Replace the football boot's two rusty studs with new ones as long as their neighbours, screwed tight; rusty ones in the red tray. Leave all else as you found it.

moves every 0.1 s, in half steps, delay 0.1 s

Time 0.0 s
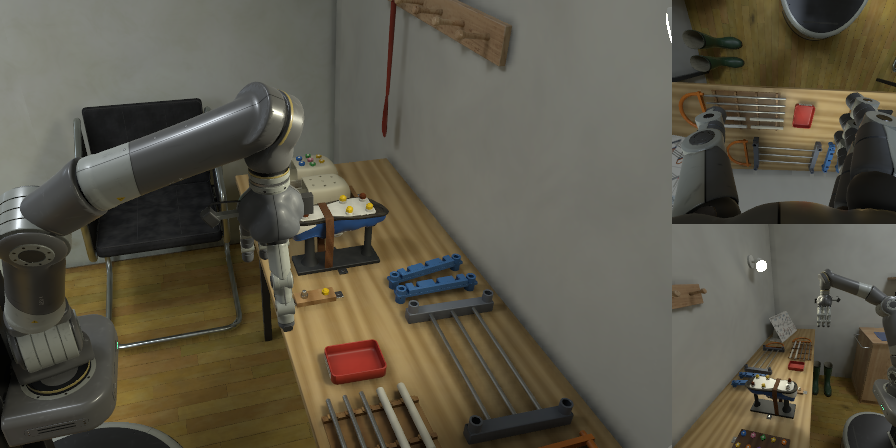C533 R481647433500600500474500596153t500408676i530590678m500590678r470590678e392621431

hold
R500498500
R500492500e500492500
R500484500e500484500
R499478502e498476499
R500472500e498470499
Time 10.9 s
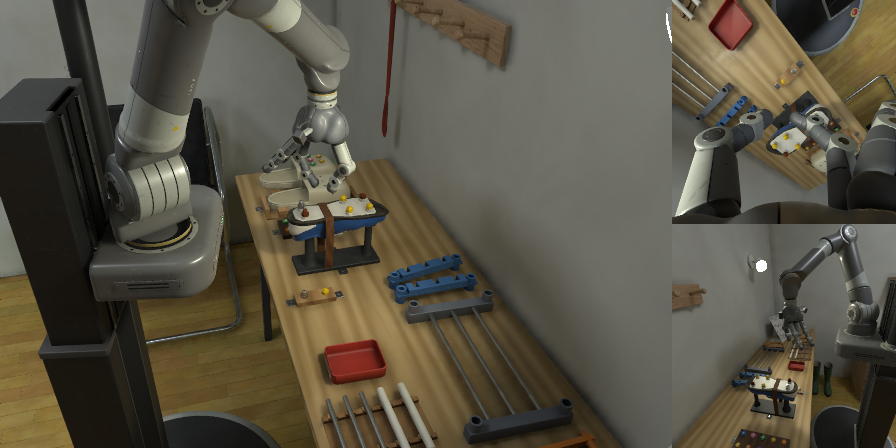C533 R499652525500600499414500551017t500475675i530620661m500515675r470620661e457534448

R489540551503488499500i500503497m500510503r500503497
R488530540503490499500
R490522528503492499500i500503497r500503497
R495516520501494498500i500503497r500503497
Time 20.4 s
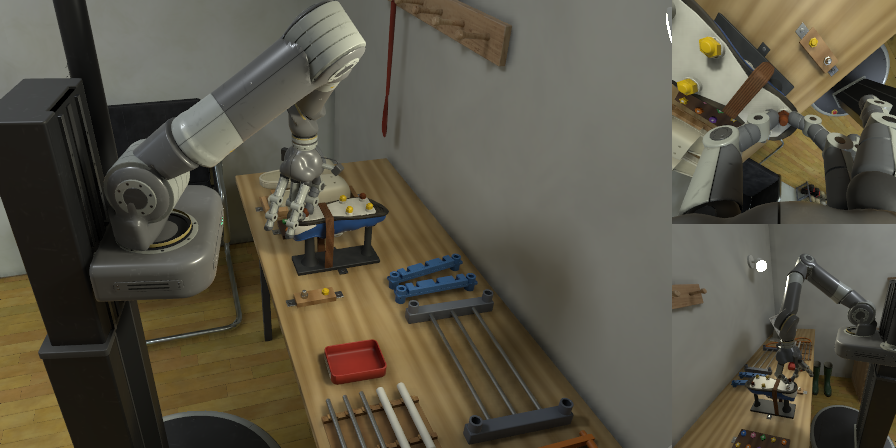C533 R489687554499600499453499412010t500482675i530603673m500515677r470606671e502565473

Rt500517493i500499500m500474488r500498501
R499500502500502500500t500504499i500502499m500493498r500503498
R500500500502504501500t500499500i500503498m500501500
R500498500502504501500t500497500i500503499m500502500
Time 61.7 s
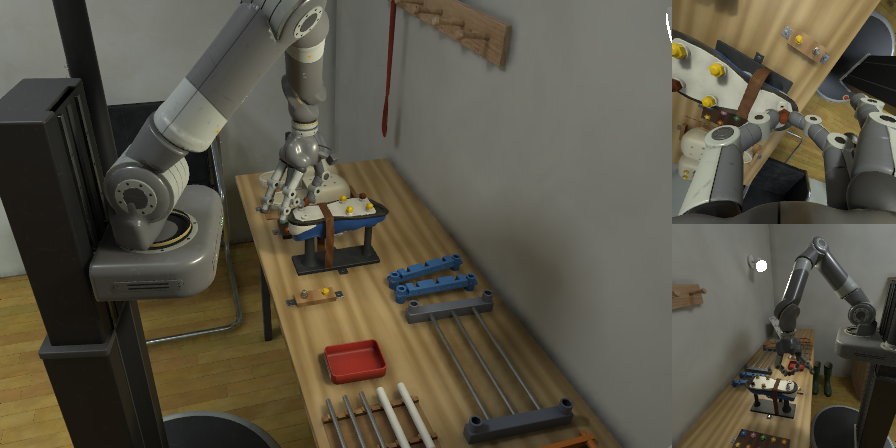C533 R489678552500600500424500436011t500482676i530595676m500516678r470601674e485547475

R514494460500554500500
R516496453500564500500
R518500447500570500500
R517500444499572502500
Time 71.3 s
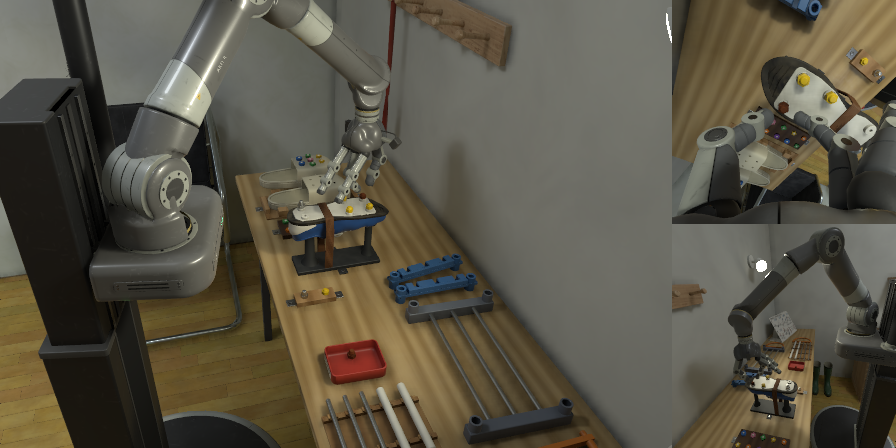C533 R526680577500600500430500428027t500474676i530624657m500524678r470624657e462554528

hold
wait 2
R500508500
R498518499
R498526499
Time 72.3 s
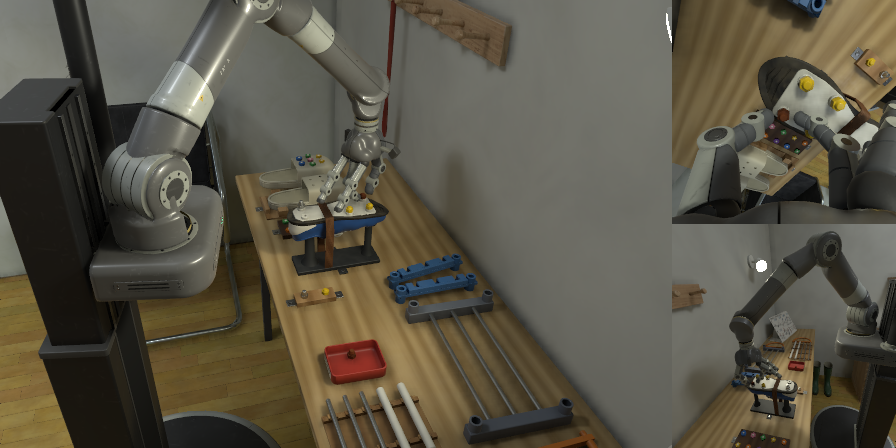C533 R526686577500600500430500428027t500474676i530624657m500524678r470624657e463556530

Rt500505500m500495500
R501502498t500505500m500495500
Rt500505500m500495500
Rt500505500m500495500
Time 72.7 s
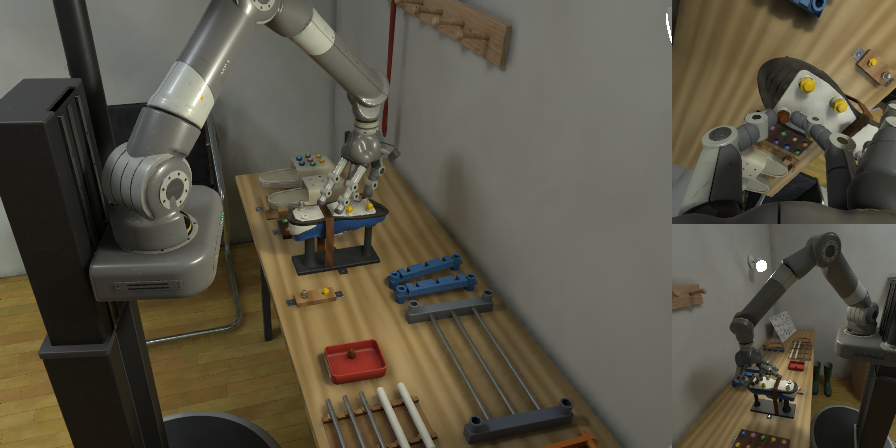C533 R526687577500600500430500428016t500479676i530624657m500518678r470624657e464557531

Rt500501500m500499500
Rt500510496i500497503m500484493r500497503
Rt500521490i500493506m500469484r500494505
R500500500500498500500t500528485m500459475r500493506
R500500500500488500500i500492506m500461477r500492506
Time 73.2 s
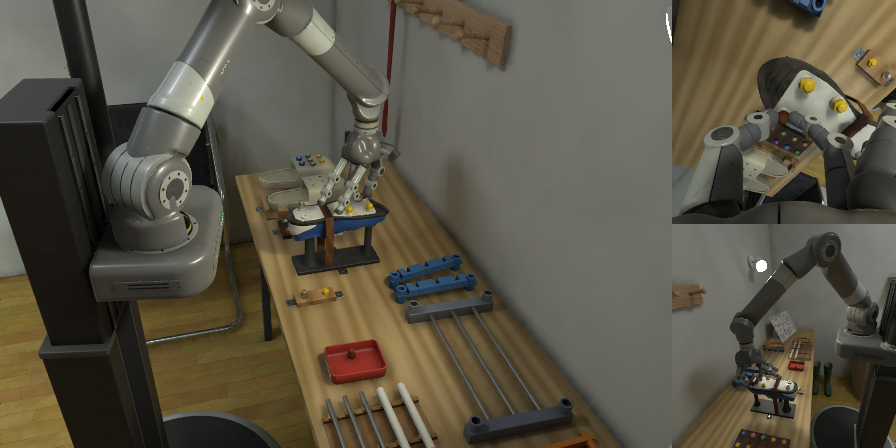C533 R526687577500600500430500428011t500481676i530622659m500515678r470622659e464557531

R498498499500476500500t500527486i500492506m500460476r500492506
R498498499500460500500i500492506m500460477r500492506
R498498499500444500500i500492505r500492505e519494481
R498498499500424500500i500492505r500492505
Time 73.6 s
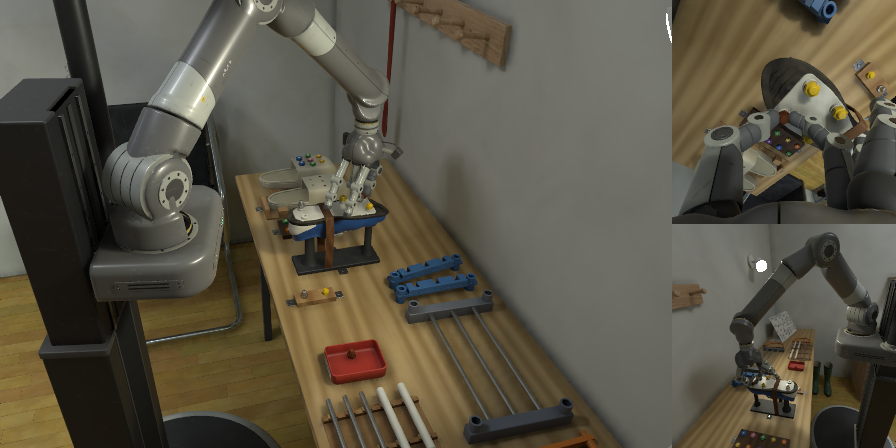C533 R526687577500600500449500414010t500482675i530612667m500515677r470612667e466556528

R498498499500406500500i500492505r500492505
R498498499500396500500i500492505r500492505
R498498499500396500500i500492504r500492505
R499498497502396501500
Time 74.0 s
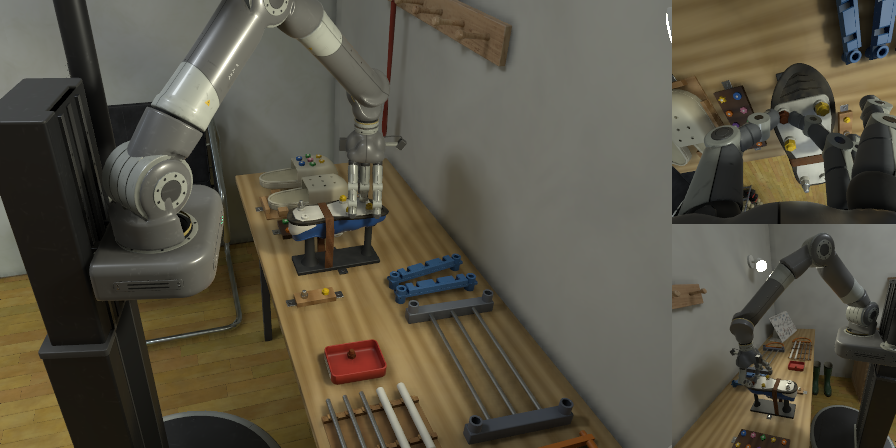C533 R526687577500600499509499400010t500482675i530604672m500515677r470604672e470556524

R499498497502396501500
R499498497500396500500i500496502
R499498497500398500500
R499498497499398502500
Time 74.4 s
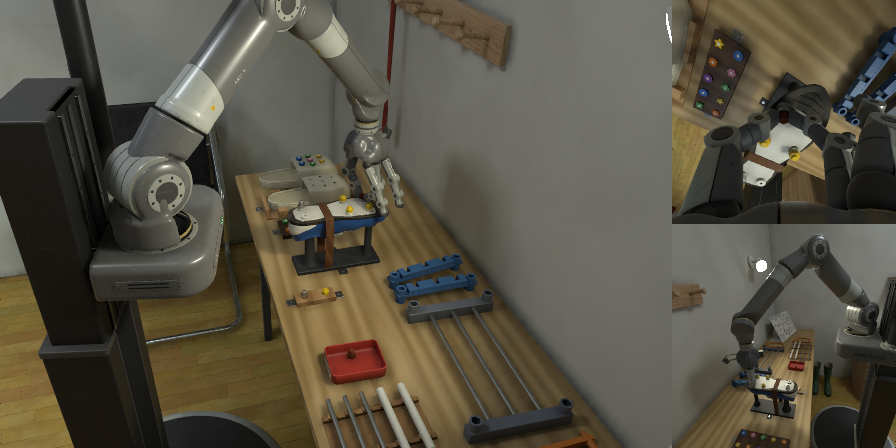C533 R526687577501600500578500437010t500482675i530598675m500515677r470598675e476556519

R499498497499396502500e531506471
R499500497500396500500
R499500497500398500500
R499498497499398502500
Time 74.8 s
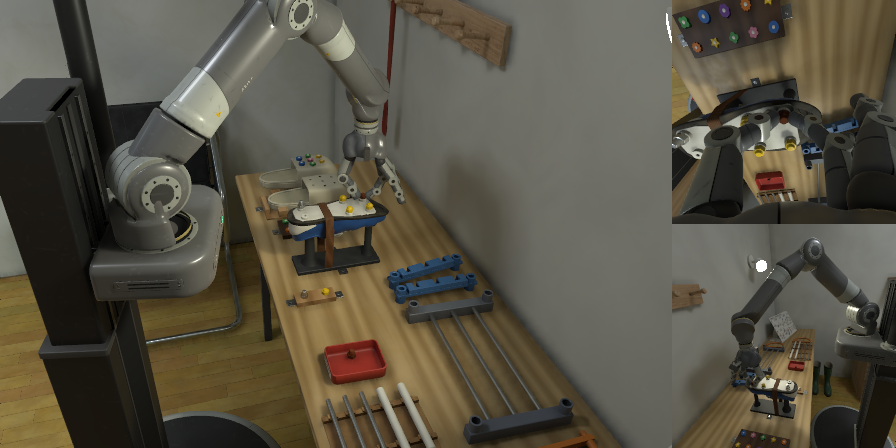C533 R526687577501600500599499511010t500482675i530595677m500515677r470598676e482557514

R499498497499396502500
R499500497500396500500
R499500497500398500500
R501500498499398502500
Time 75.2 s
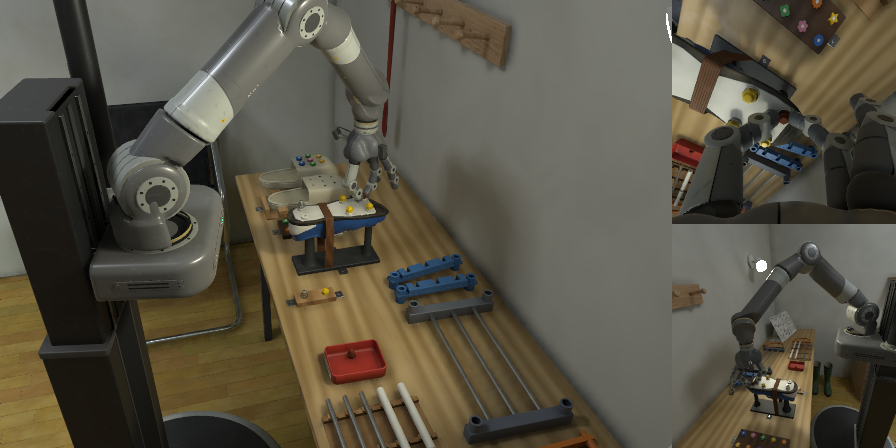C533 R526687577501600500561500579010t500482675i530595677m500515677r470598676e486558509

R501500498499398502500
R501500498500398500500
R501500498500398500500
R501500498500396500500
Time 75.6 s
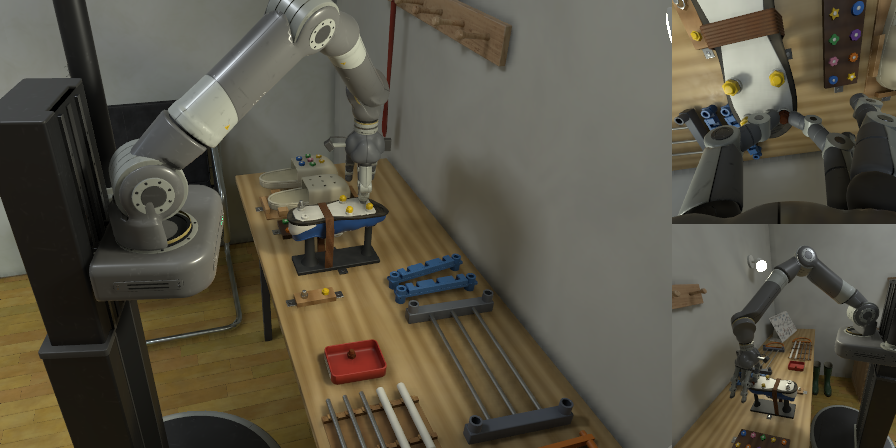C533 R526687577500600500487500599010t500482675i530595677m500515677r470598676e491561504

R501500498500398500500e524518479
R501500498498398499500
R500500500498398499500
R500500500500400500500
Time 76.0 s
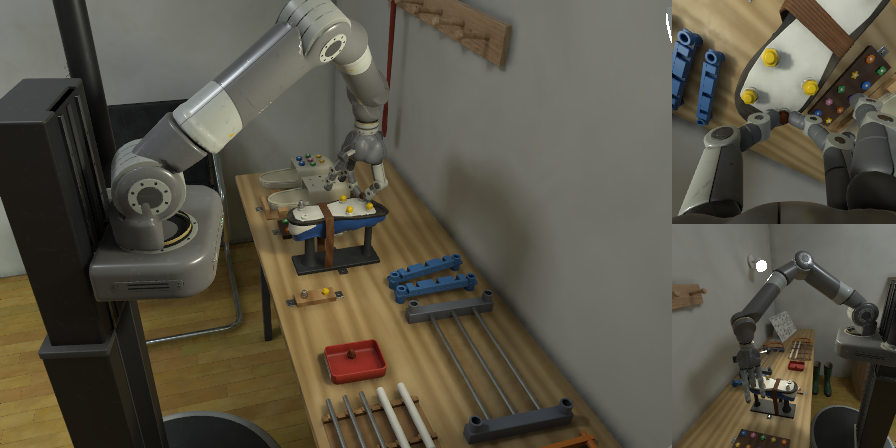C533 R526687577500600500419500559010t500482675i530595677m500515677r470598676e496564499

R500500500500406500500
R500500500500440500500
Rt500521490m500467482
Rt500508497m500486495
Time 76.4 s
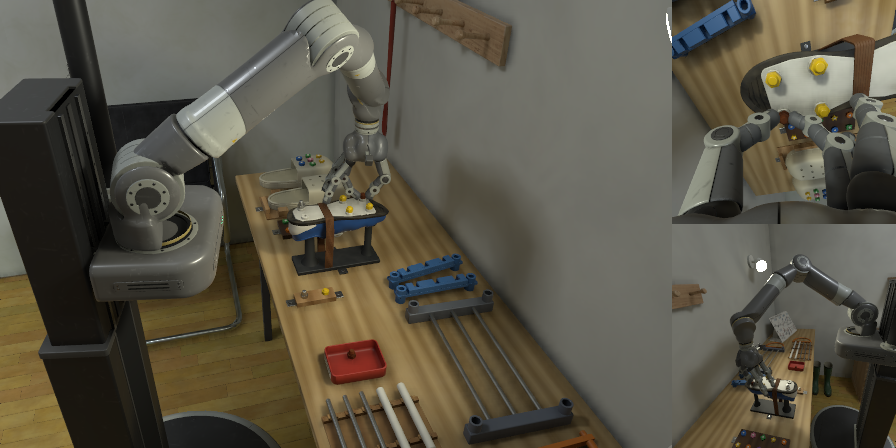C533 R526687577500600500400500499010t500482675i530595677m500515677r470598676e499567497

R500500500500504500500t500499500m500501500
R500498500t500498500m500502500
R500498500501508498500t500497500m500503500
R498498499501540498500t500496500m500503500
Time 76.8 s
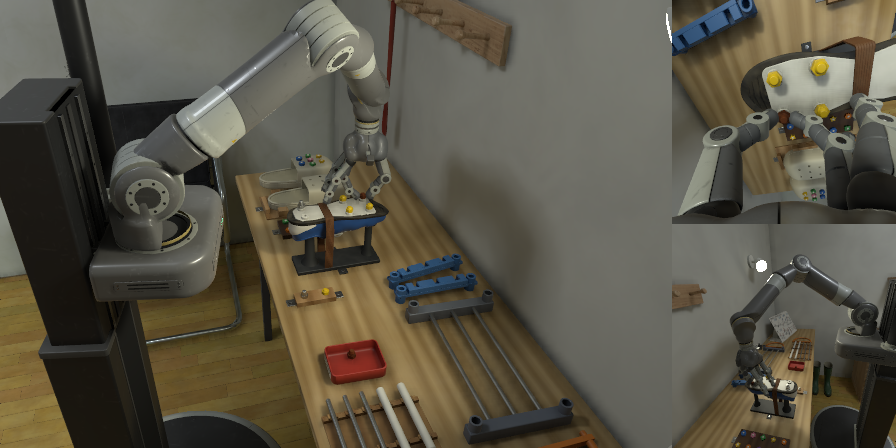C533 R526687577499600500400499499014t500480676i530595677m500517678r470598676e499567497

R498496499500576500500t500494500i500514493m500506500r500512493
R500496500500596500500i500517491r500515491e487488513
R500498500500602500500t500497500i500517490r500516490
R501500498500602500500i500513491r500513490
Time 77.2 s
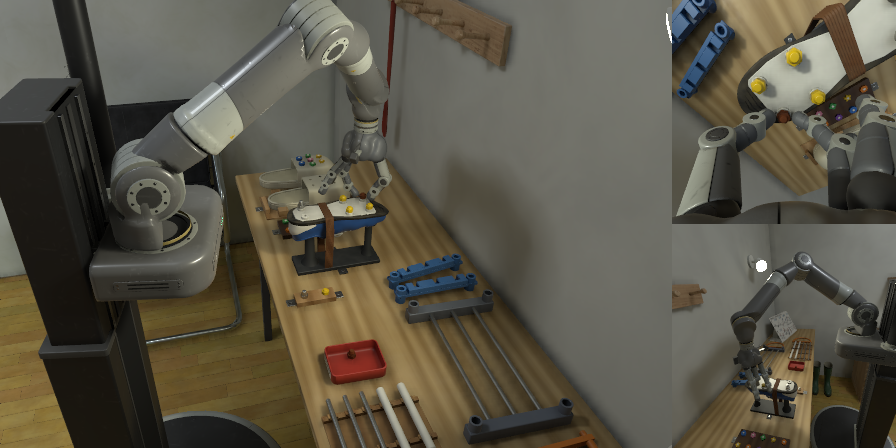C533 R526686577500600500412500547024t500475676i530605672m500522678r470606671e497564499

R500500500500602500500i500511492r500511491
R500500500500602500500i500511491r500510492
R500498500500602500500i500508493
R500498500500602500500
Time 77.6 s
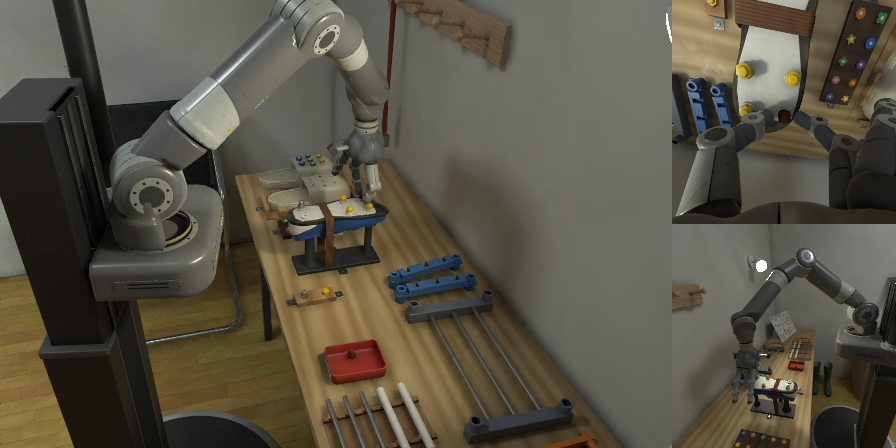C533 R526687577500600500472500596027t500474676i530619662m500524678r470621660e492561503

R500500500500602500500r500501499
R500500500500602500500
R498500499500602500500
R499500497500602500500e482492515
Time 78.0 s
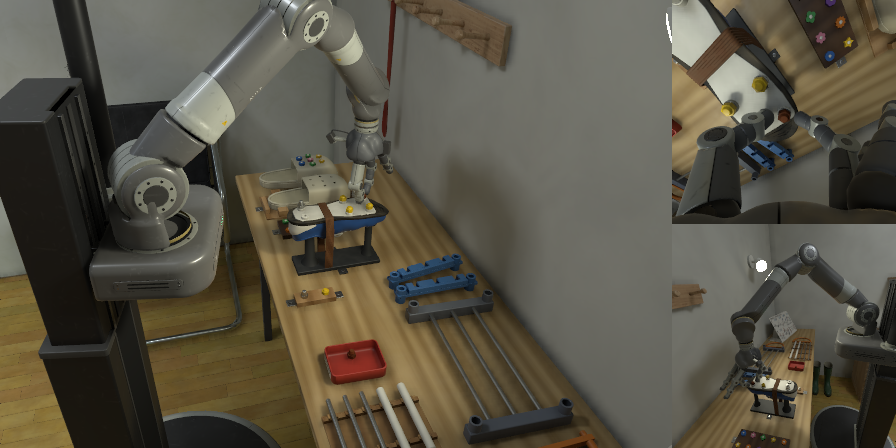C533 R526687577500600500549500587027t500474676i530624657m500524678r470624658e487559508

R501500498500602500500r500502498
R500500500500602500500
R499498502500602500500
R500498500501602498500r500503497
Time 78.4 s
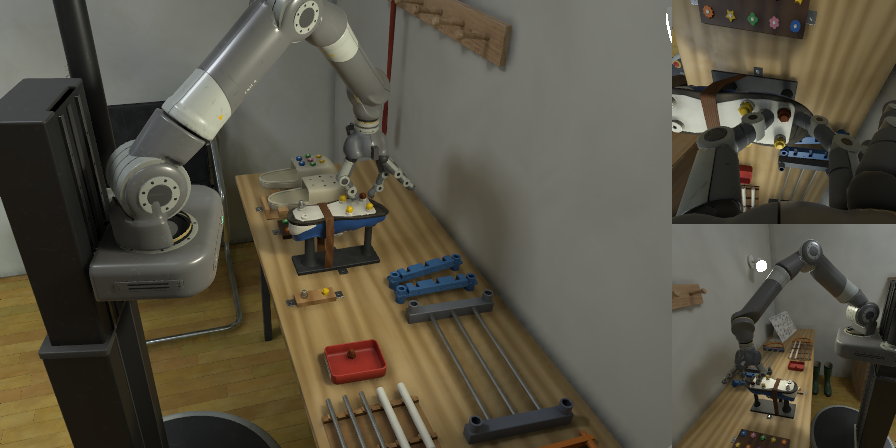C533 R526687577500600500597500525027t500474676i530624657m500524678r470623659e483557512

R501500498501602498500
R498500499500600500500
R500500500500602500500
R500500500500602500500
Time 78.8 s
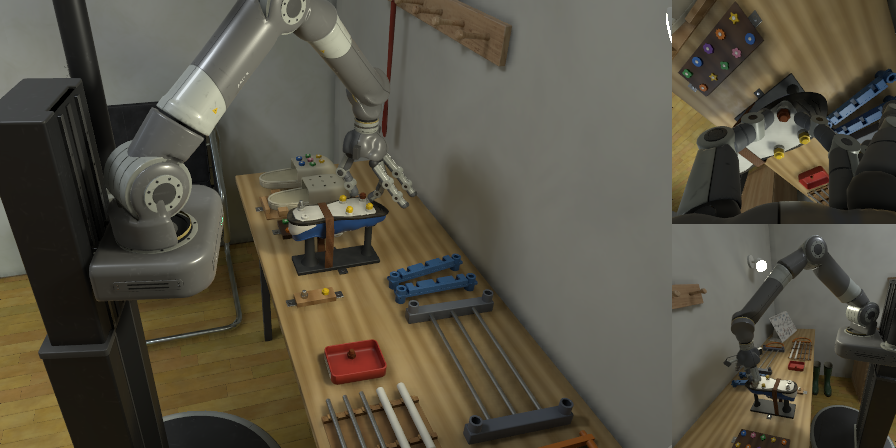C533 R526686577500600500586500449027t500474676i530624657m500524678r470623659e477556517

R500500500500602500500
R500500500500600500500e478500520
R500500500500600500500
R500500500498602499500
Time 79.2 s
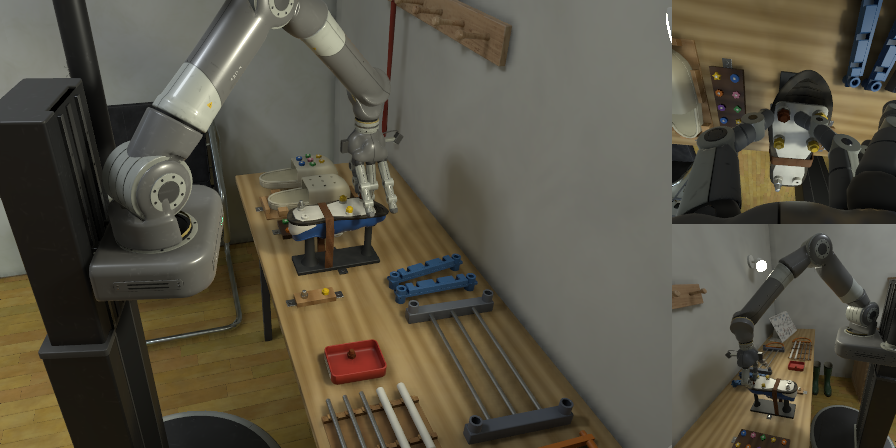C533 R526686577500600500523500403027t500474676i530624657m500524678r470623659e472555522

R498500499498600499500t500502500m500498500r500502498
R498502499500570500500t500504500m500495500
R501504498500530500500
R501504498500510500500t500504500m500495500
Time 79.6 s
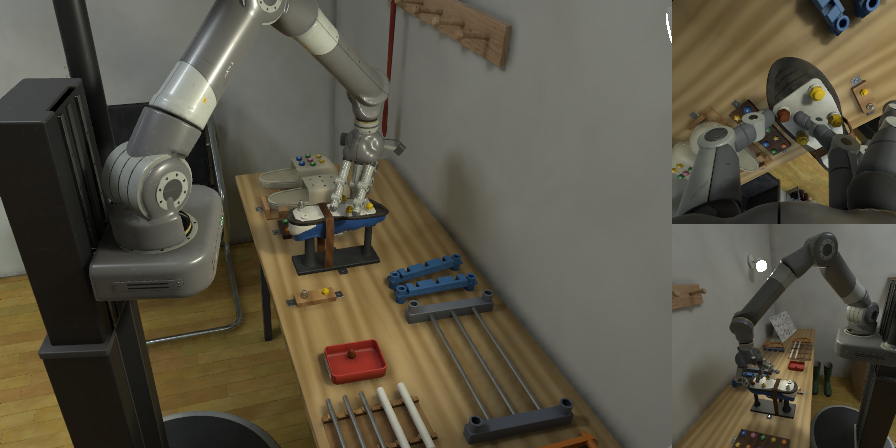C533 R526687577500600500456500410024t500475676i530624657m500523678r470622660e467556528

R500500500t500504500m500495500
Rt500504500m500495500
Rt500501500m500495500
Rt500503499m500495498
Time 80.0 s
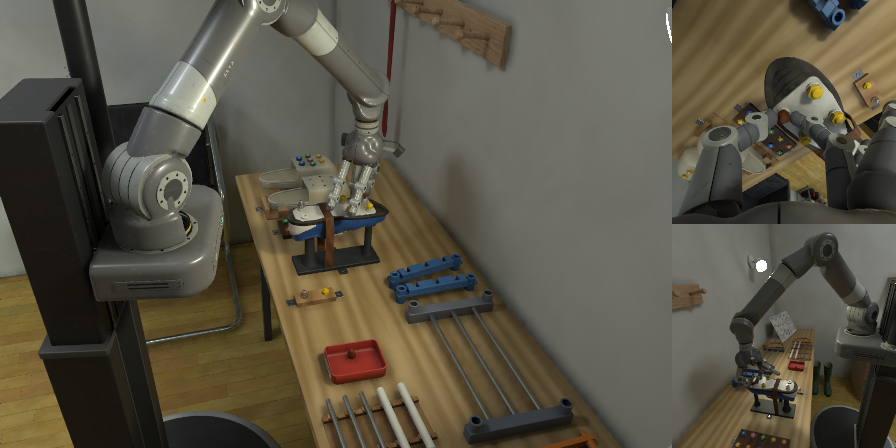C533 R526687577500600500452500413015t500479676i530624657m500517678r470621660e466556528

Rt500514494i500495504m500479490r500500499
R500500500500496500500t500524489i500493506m500466481r500496503
R500500500500464500500t500527487i500493506m500461477r500493505
R500498500500422500500i500492506r500494505
R500498500500400500500i500492506r500496503
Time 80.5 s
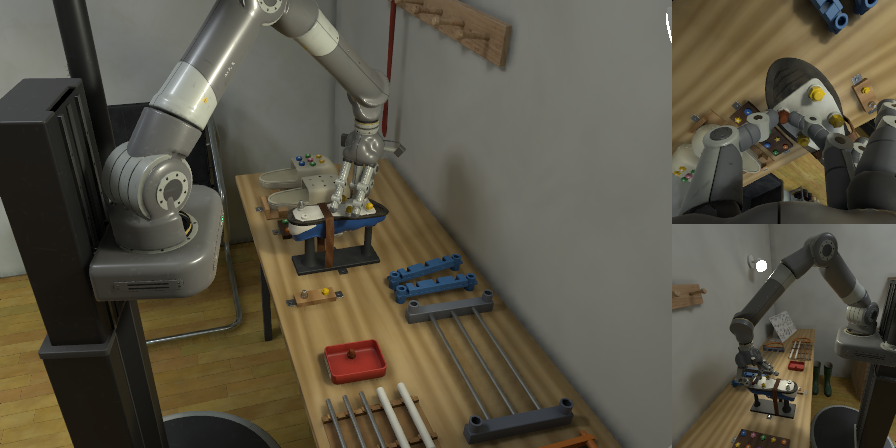C533 R526687577500600500463500407010t500481675i530619662m500515677r470614666e467556527

R500498500500396500500i500492506r500498501e530496468
R500498500502396501500i500492505r500498501
R500498500502398501500i500492505r500498501
R498498499500396500500i500492505r500495503
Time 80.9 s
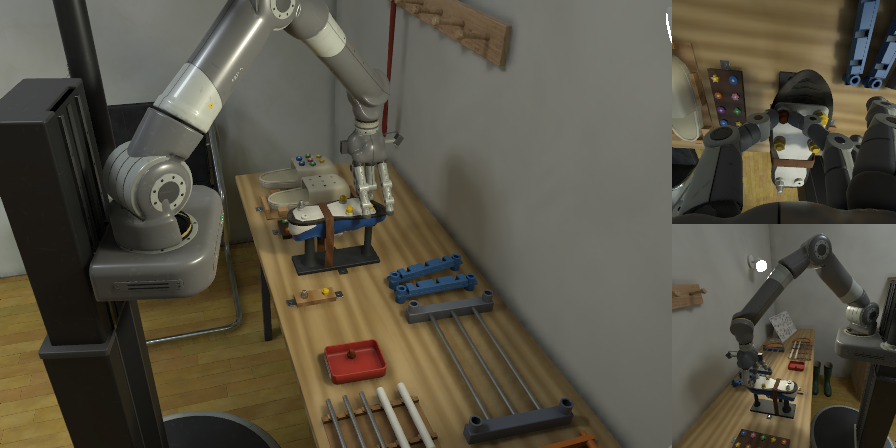C533 R526687577500600500539500408010t500482675i530610668m500515677r470609670e474556521

R498498499500396500500i500492505r500494503
R498498499502398501500
R498500499502398501500r500496502
R498500499500396500500r500495503
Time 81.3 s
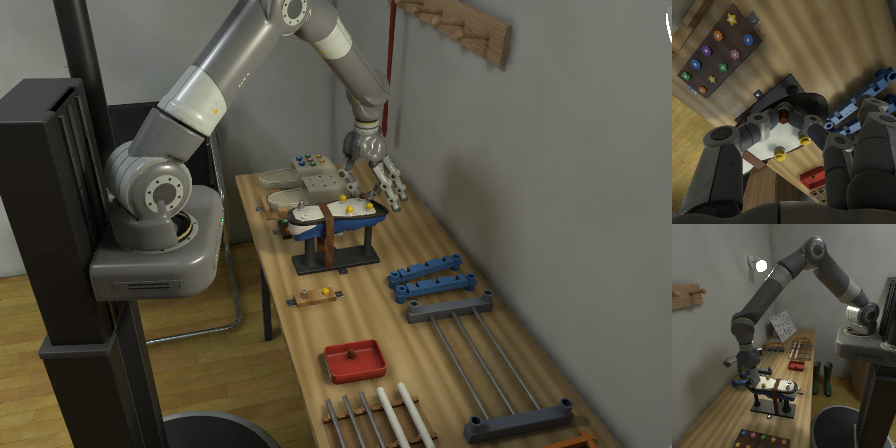C533 R526687577500600500594500465010t500482675i530601674m500515677r470603673e479556516

R498498499499396502500
R499500497499398502500
R499500497500398500500
R499498497500396500500
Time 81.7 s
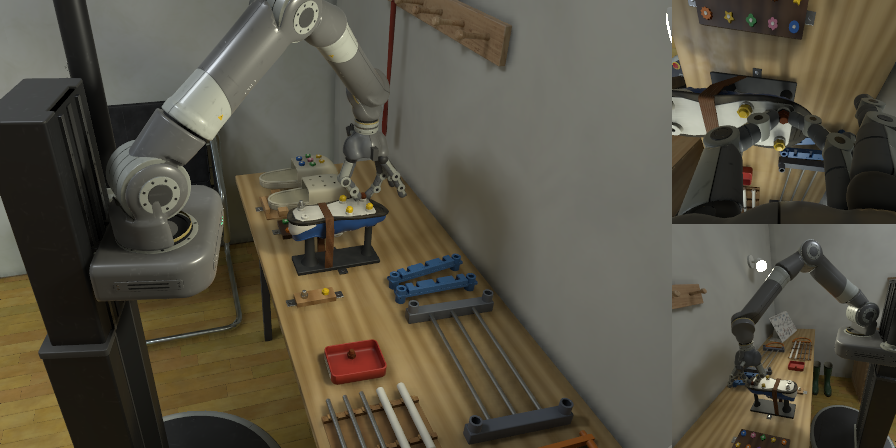C533 R526687577501600500586500552010t500482675i530599675m500515677r470598675e485558510

R499500497499396502500
R499500497499398502500e528514474
R499500497500398500500
R499500497500396500500
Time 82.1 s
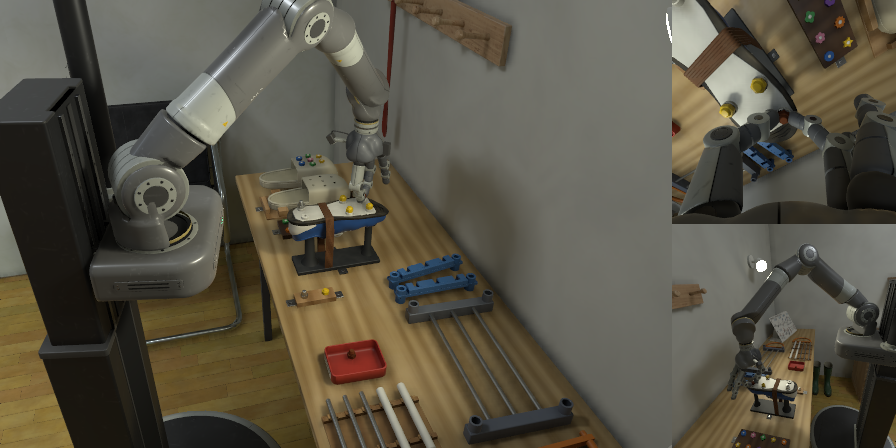C533 R526687577500600500532500595010t500482675i530599675m500515677r470598676e489560506

R499500497498396499500
R499500497498398499500
R499500497499398502500
R499500497499398502500
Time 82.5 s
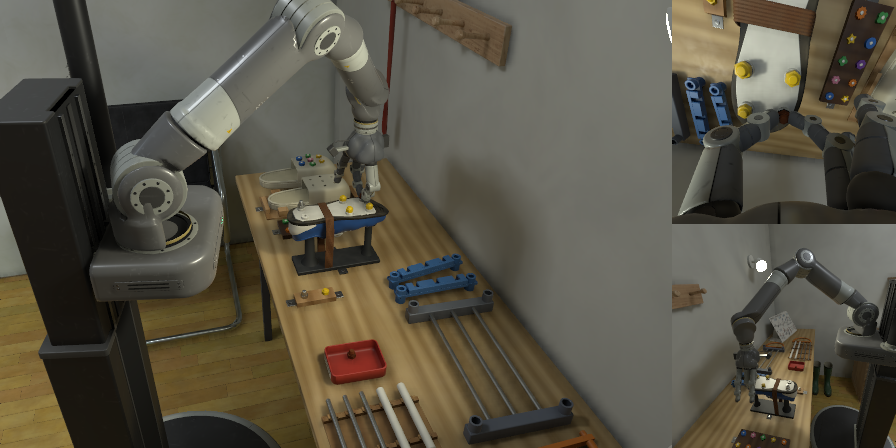C533 R526687577501600500453500588010t500482675i530599675m500515677r470598676e494562502

R499500497500400500500
R499500497500402500500
R501500498498402499500
R501500498498430499500e515512488
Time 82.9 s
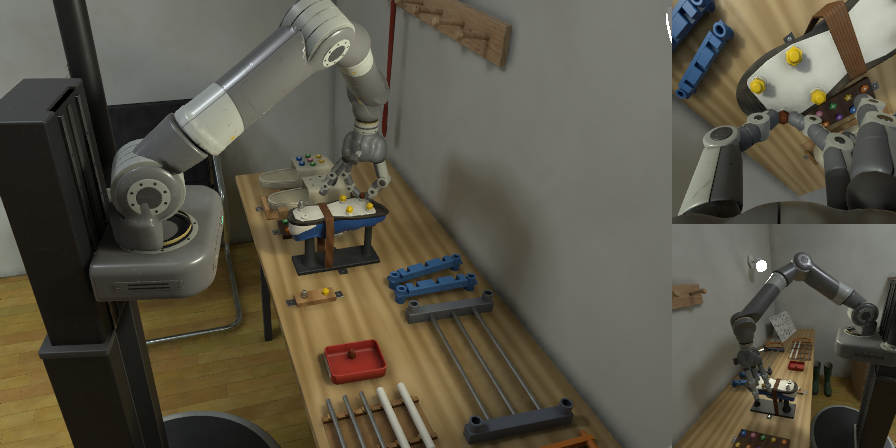C533 R526687577500600500402499520010t500482675i530599675m500515677r470598676e499566498

R501500498500470500500t500524488m500463479r500500499
Rt500512495m500481492
R501500498500504500500t500499500m500499500r500501500
Rt500498500m500501500r500501500
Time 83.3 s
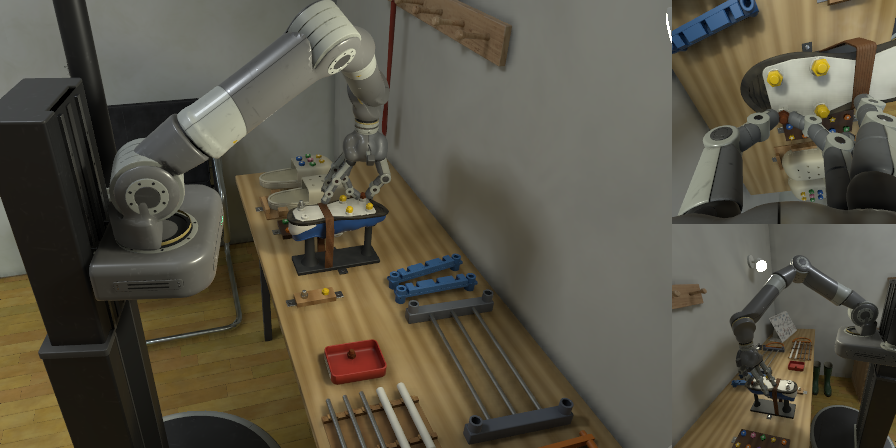C533 R526687577499600500400499498011t500481675i530599675m500515677r470597675e500567496

R501498498501504498500t500497500m500502500
R501498498501528498500t500497500m500503500
R500498500500568500500t500495500i500508495m500506500r500508495
R500496500500592500500i500514491m500507500r500515491
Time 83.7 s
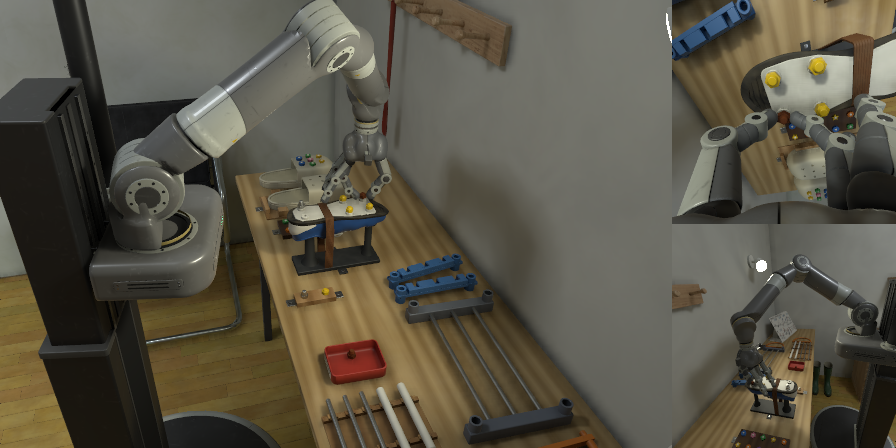C533 R526687577500600500400500508017t500479675i530599675m500518678r470598675e499566497

R499496502500600500500i500515490m500505500r500520487
R498498499500602500500i500516489m500502500r500516489
R500500500500602500500i500513490r500512490
R500500500500602500500i500509492r500507494
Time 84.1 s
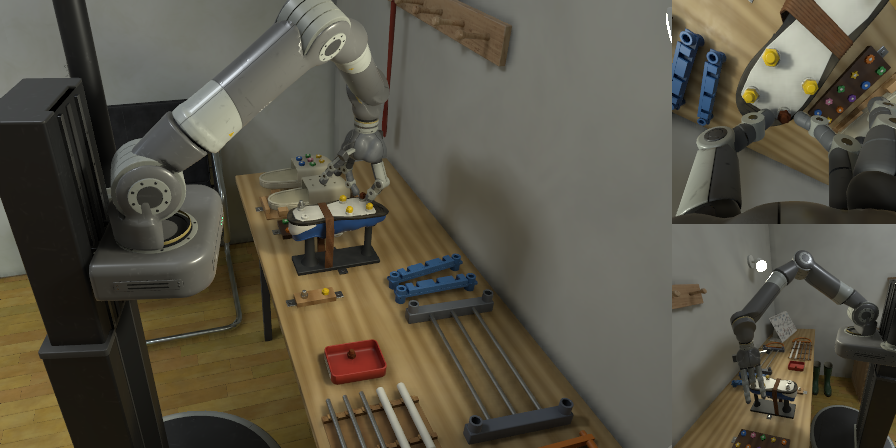C533 R526686577500600500433500574027t500475675i530615665m500524678r470617664e495563500

R500500500500602500500i500504496r500505496
R498498499500602500500i500505496e483490513
R498500499500602500500i500505496r500501499
R500500500500602500500i500505496
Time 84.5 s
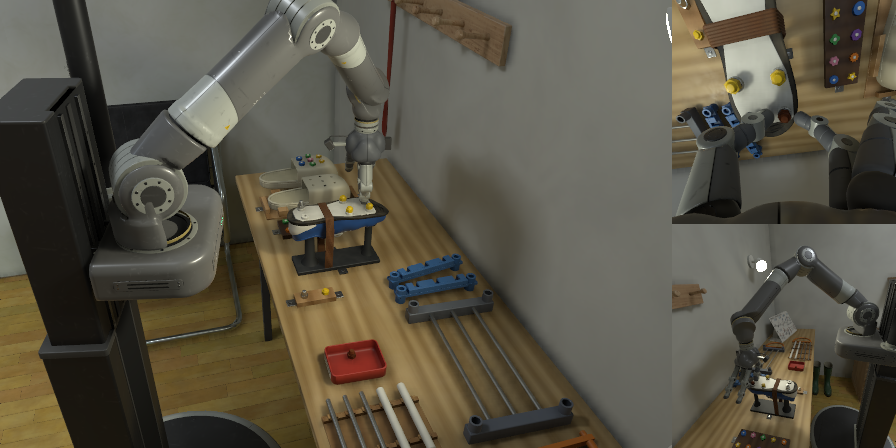C533 R526686577500600500506500600027t500474675i530620661m500524678r470624657e491560504

R500498500500600500500
R500500500500600500500
R501500498500602500500
R500500500500602500500
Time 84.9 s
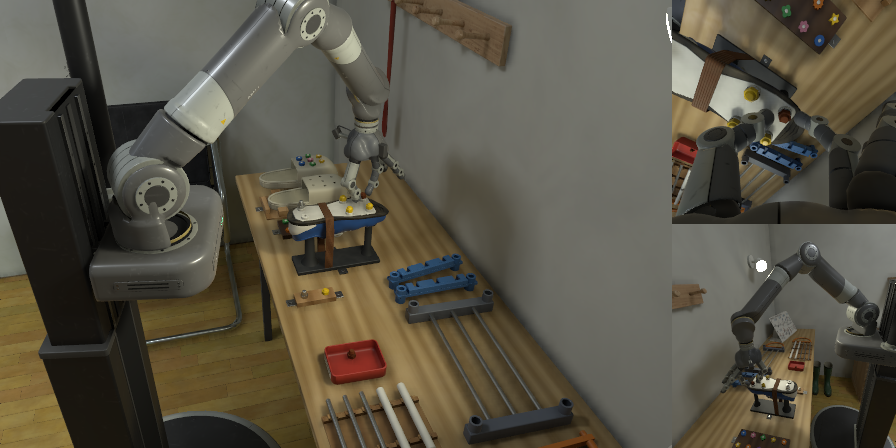C533 R526687577500600500575500566027t500474675i530624657m500524678r470624657e486558509

R498500499501602498500
R498500499501602498500
R500498500500602500500
R500498500500600500500
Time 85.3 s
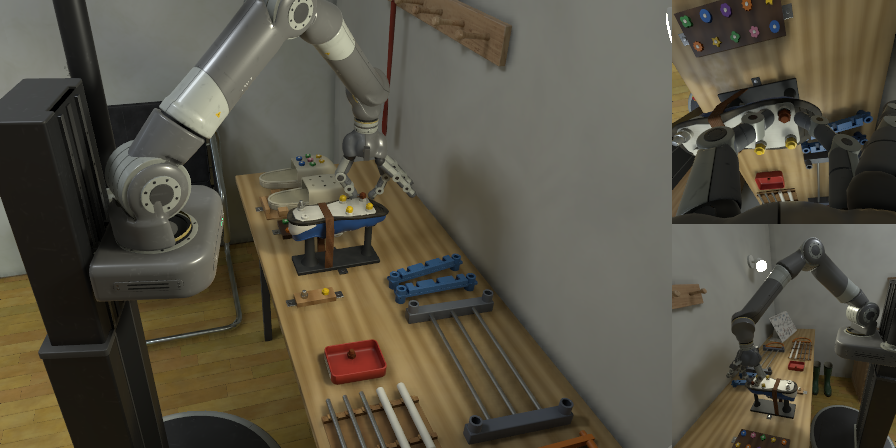C533 R526687577500600500600500492027t500474675i530625657m500524678r470624657e480556514

R500500500500602500500
R500500500500602500500e481498519
R500500500500602500500
R501500498500602500500
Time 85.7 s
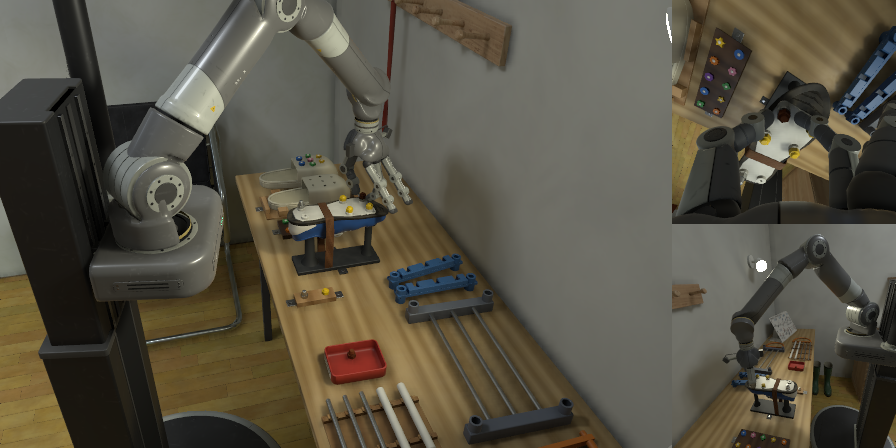C533 R526686577500600500564500423027t500474675i530625657m500524678r470624657e475556519

R498500499500600500500
R500500500498600499500
R500500500498602499500
R500502500500580500500t500504500m500495500
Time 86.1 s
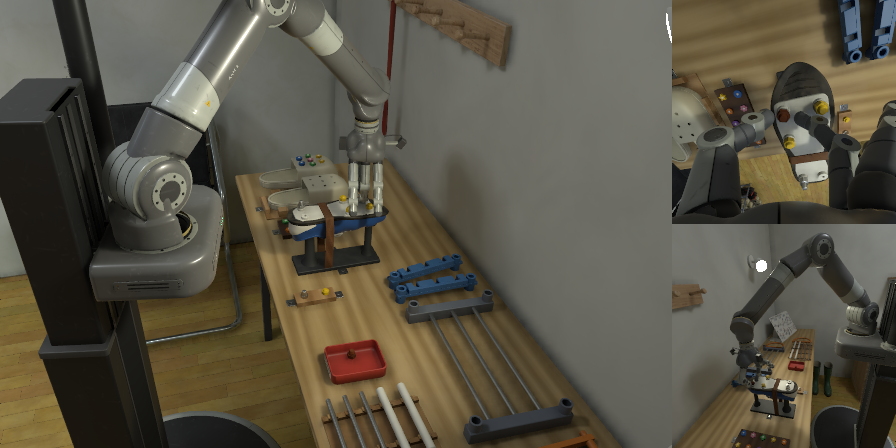C533 R526686577499600500490500401027t500474675i530625657m500524678r470624657e470556525

R500504500501542498500
R501504498500514500500
R500500500500504500500t500504500m500495500
R500500500m500495500
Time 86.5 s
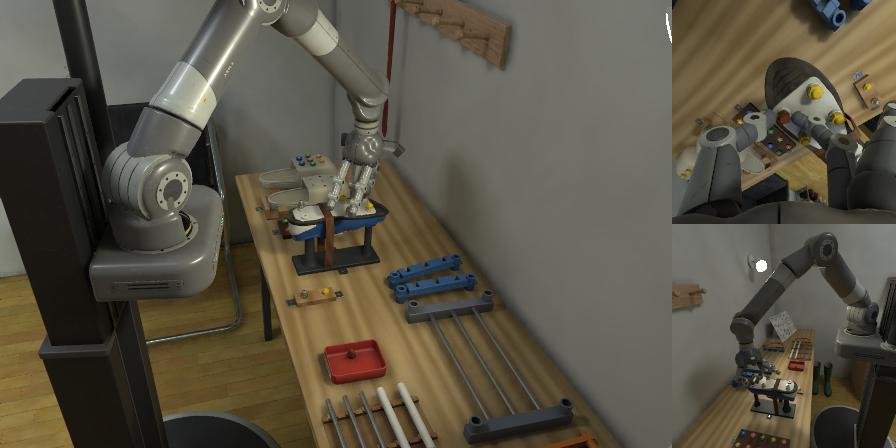C533 R526687577500600500452500412019t500478675i530625657m500520678r470624657e467556528

Rt500503501
Rt500499501m500499500
Rt500510496i500497503m500484493r500497503
Rt500520491i500493506m500469484r500493506
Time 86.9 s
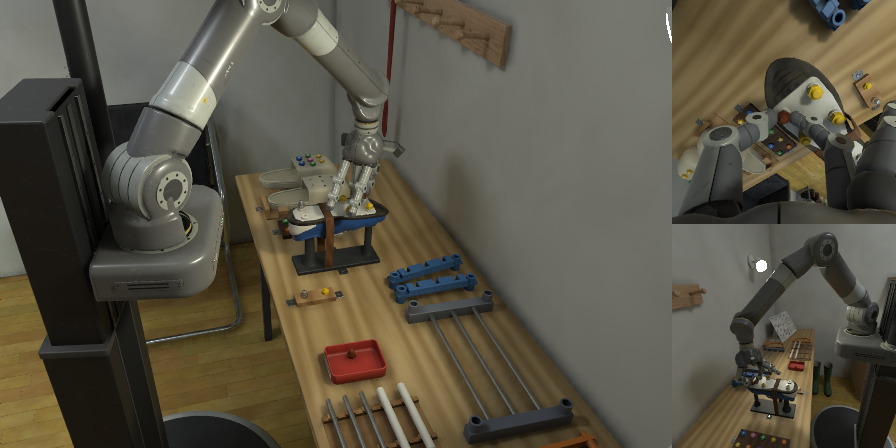C533 R526687577500600500452500412015t500479676i530625657m500517678r470624657e467556528

R500500500500474500500t500527486i500493506m500461477
R500498500500432500500i500492506r500492506
R500498500500406500500t500526487i500492506m500462478r500492506e529496472
R500498500500398500500i500492506r500492506
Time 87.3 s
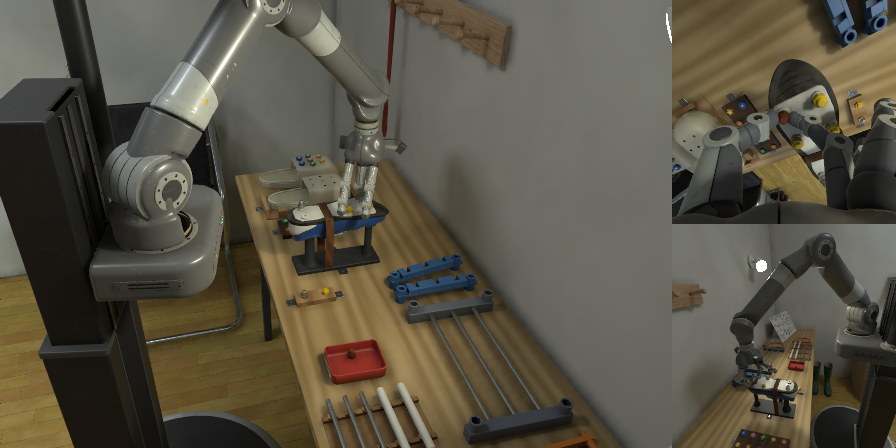C533 R526687577500600500484500401010t500481675i530616664m500515677r470616664e468556526

R500498500500396500500i500492505r500492505
R500498500500396500500i500492505r500492505
R498498499502396501500i500492505r500492505
R498498499502396501500i500492505r500492505
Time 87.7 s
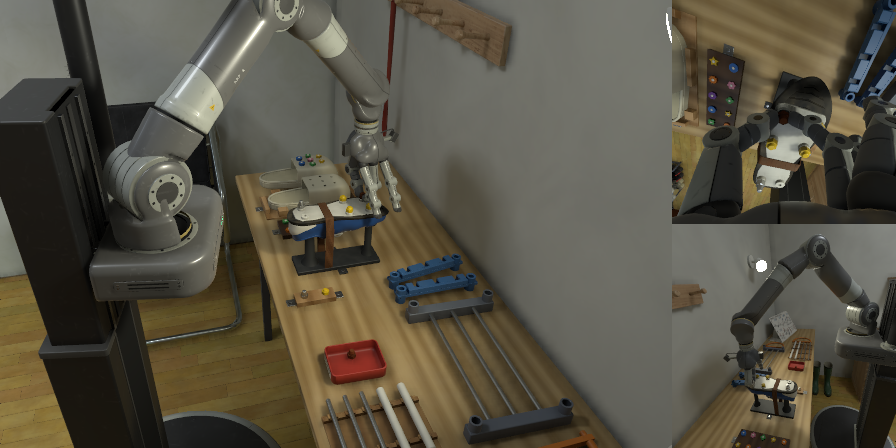C533 R526687577500600499560499420010t500482675i530607670m500515677r470607670e474556521

R498498499500398500500i500493504r500493504
R498498499499398502500
R498498499499396502500
R499498497502396501500
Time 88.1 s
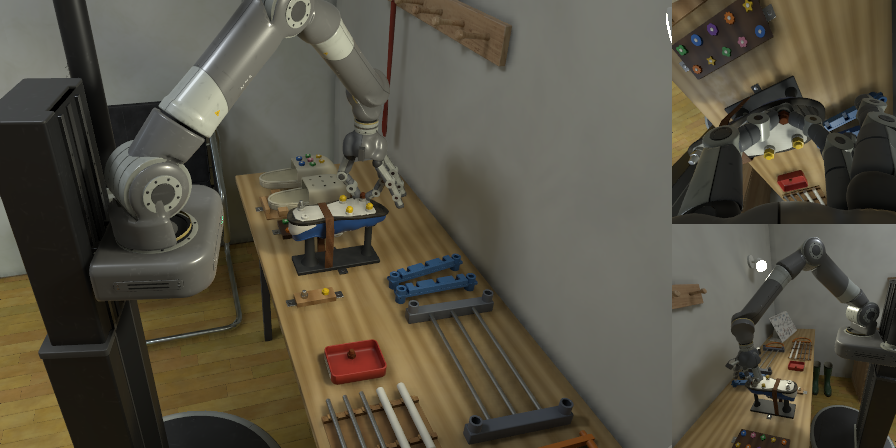C533 R526687577500600499599500488010t500482675i530600675m500515677r470599675e480556515

R499498497502398501500i500498501r500498501
R499498497499398502500e529510472
R499498497497396501500
R499498497500398500500
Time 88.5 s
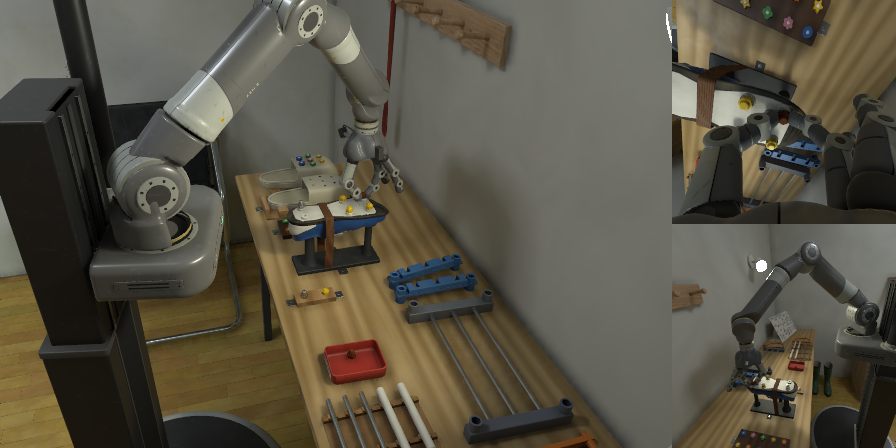C533 R526687577500600500577500564010t500482675i530598675m500515677r470598675e485558510

R499498497500398500500
R499498497499396502500
R499498497499396502500
R499498497500398500500
